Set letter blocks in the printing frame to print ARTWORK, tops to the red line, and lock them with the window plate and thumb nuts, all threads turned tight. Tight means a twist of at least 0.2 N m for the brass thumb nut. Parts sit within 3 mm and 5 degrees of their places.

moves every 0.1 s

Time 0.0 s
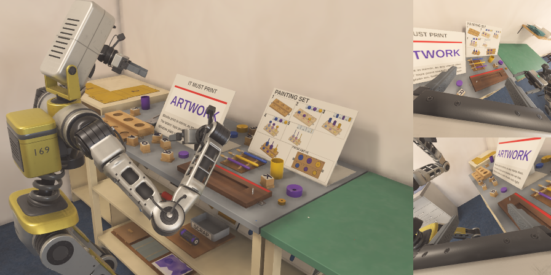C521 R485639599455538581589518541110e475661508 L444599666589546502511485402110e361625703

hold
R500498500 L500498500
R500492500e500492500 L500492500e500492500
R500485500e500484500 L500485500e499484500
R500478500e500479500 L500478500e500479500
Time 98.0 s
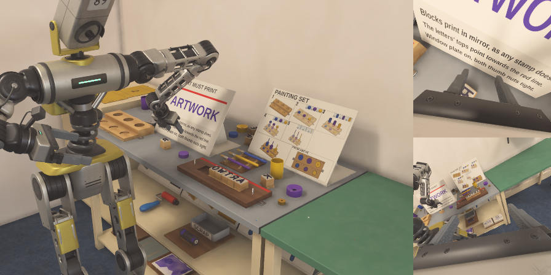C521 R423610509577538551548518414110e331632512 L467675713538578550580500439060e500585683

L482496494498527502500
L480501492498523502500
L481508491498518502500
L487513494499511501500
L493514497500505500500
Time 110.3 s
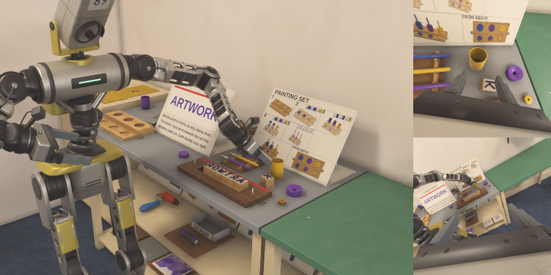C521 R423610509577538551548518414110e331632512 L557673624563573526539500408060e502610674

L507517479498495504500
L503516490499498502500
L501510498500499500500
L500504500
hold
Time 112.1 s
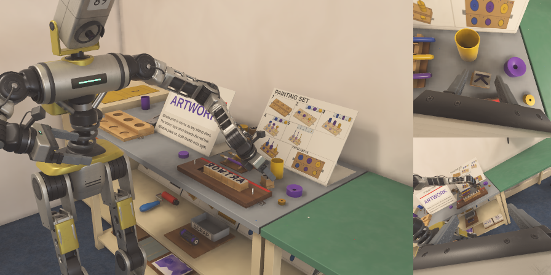C521 R423610509577538551548518414110e331632512 L559684618559577526541500409060e501620668

L500506500
L500506500
L500506500
L500506500
L500506500
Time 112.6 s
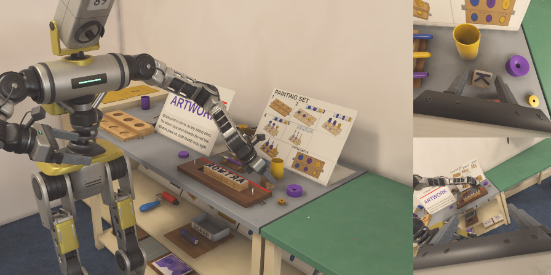C521 R423610509577538551548518414110e331632512 L559687618559577526541500409060e500622667

L500504500
hold
hold
L500500500500500500460
L500500500500500500460
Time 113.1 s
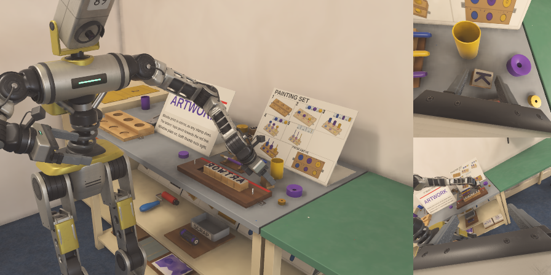C521 R423610509577538551548518414110e331632512 L559688618559577526541500409060e500622667

L500500500500500500460
L500500500500500500490
L500500500500500500490
L500500500500500500490
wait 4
L500490500
L500479500
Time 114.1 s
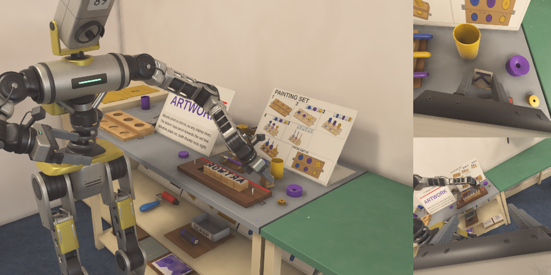C521 R423610509577538551548518414110e331632512 L559685618559577526541500409039e501622667

L499467502500501500500
L496462505500504500500
L489470513500511500500
L481484518500517500500
L470495519500522500500
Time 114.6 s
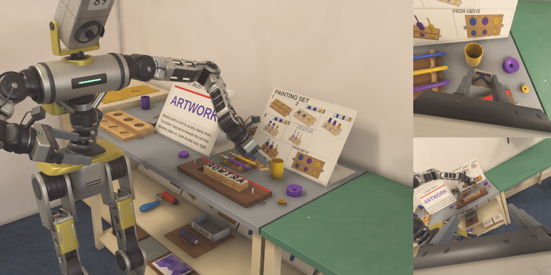C521 R423610509577538551548518414110e331632512 L553672624563576514523499403039e502602678

L462501517501525500500
L458503514501525501500
L460502513500525501500
L465499516500524501500
L470496519500524501500
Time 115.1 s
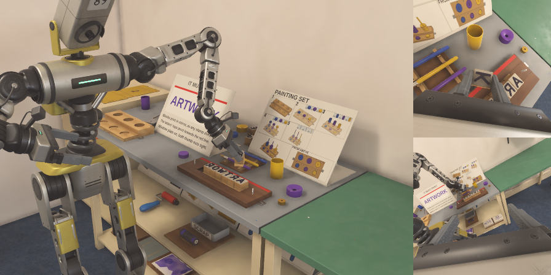C521 R423610509577538551548518414110e331632512 L533672632563576485477500403039e503570677

L470494520500524501500
L466493520500523500500
L460493517500523500500
L456494514500523500500
L453497511500523500500
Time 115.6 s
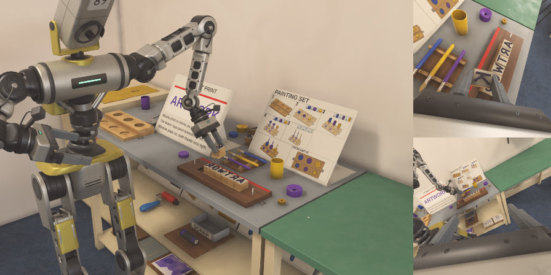C521 R423610509577538551548518414110e331632512 L512669641550577461438500421039e498557676

L454502508500521500500
L465516505500515500500
L478529502500509500500
L490532500
L497526500500502500500
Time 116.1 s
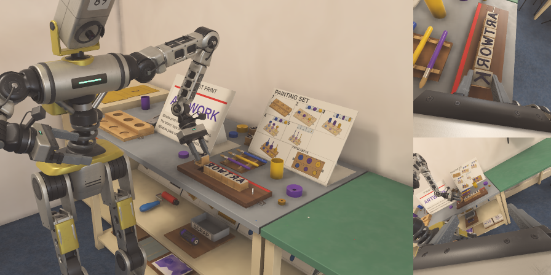C521 R423610509577538551548518414110e331632512 L499680643542577451424500435039e501569680

L500514500
hold
L500500500
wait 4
L501500499499500501500
L503500498498500503500
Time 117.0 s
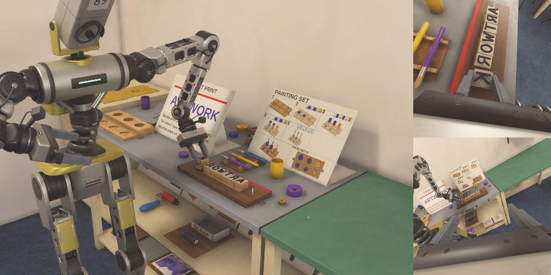C521 R423610509577538551548518414110e331632512 L499682643541577451424499435039e501573680

L505501497497500504500
L505501497497499504500
L504501497497500504500
L502502499
L501503500
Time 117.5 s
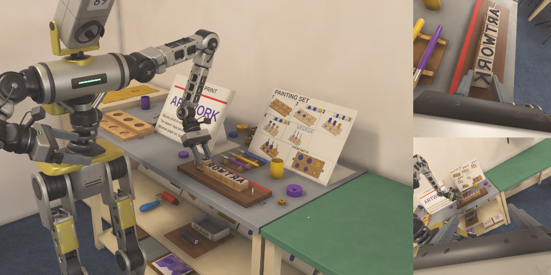C521 R423610509577538551548518414110e331632512 L501683642536577447424491436039e501572680

L501502500
L501501501
L501502500502500497500
L500504500504499495500
L499505500504499495500
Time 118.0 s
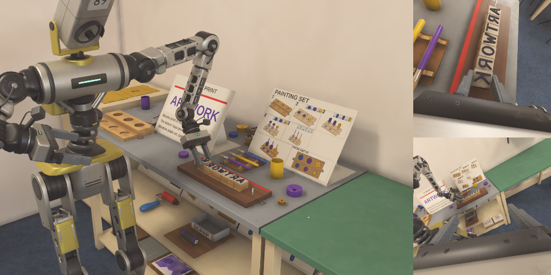C521 R423610509577538551548518414110e331632512 L501684642539577449424496435039e501574681

L499505500503500497500
L499504500
L500502499
L500501499500500499500
hold
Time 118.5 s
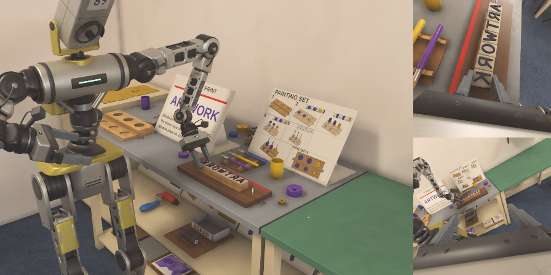C521 R423610509577538551548518414110e331632512 L501686642542577452424500435039e501576681

L500500500500500500500
hold
L500500500500500500513
hold
hold
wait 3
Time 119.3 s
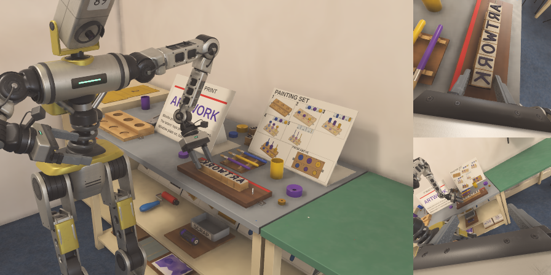C521 R423610509577538551548518414110e331632512 L501686642542577452424500435052e501576681

L500490500
L500479501
L501467504500498500500
L501462508500496500528
L502471520501490501500
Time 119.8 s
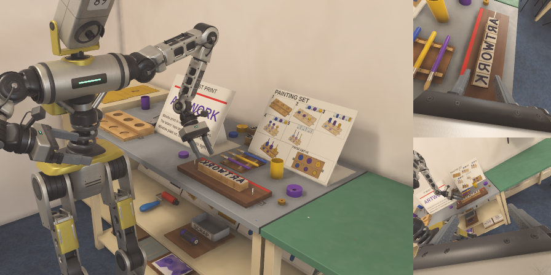C521 R423610509577538551548518414110e331632512 L501673643543577453426500433063e500563678

L504484533501484501500
L502495545500479501500
L499501551501476501500
L494503552501474501500
L489503553501474501500
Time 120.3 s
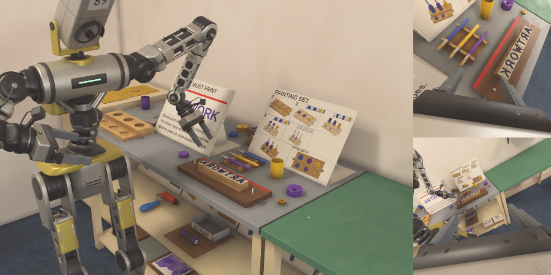C521 R423610509577538551548518414110e331632512 L501670666556579473457500410080e499560678

L484504553501475502500
L479504552501475502500
L474503550501474501500
L470503548501474501500
L466503545500475502500
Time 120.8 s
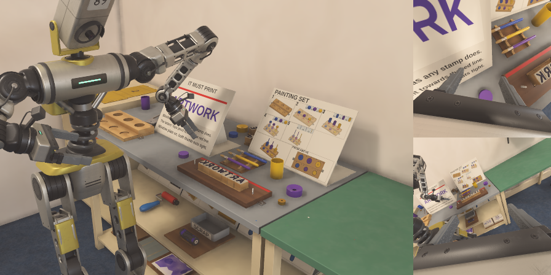C521 R423610509577538551548518414110e331632512 L489671694559580502503500400080e500571681

L465503541500477502500
L470502531500481501500
L478502521500487501500
L488501510501493501500
hold
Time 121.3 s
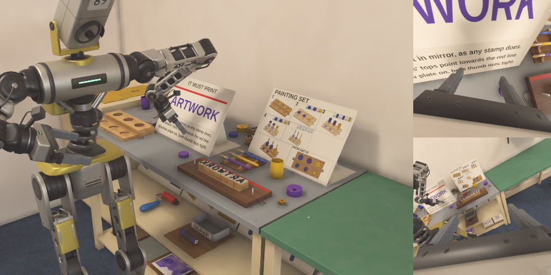C521 R423610509577538551548518414110e331632512 L475672708555582518532500405080e499582684

hold
L501500500
hold
B494500500
B484500500
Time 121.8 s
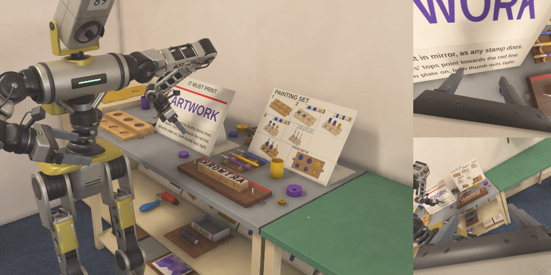C521 R423610510577538551548518414110e331632512 L474672709554582519532501405080e499582685

B471500501
B460500501
B450500501
B443500501
B438500501
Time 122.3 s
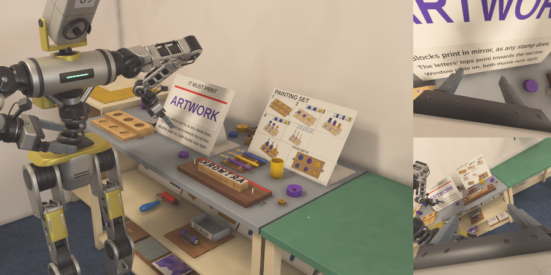C521 R407610529577538551548518414110e317632529 L458672729554582519533501405080e484581702

B435500501
B434500501
B435500501
B439500501
B446500501
